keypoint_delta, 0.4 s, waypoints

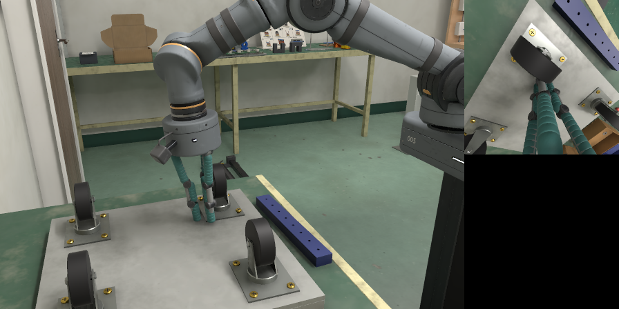R -61 389 703, 10 100 1, 98 -10 17, 19. Base. Camera 1215, -1 36 93, 100 2 0

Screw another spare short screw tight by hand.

R501501497505500498493501509 B500500500
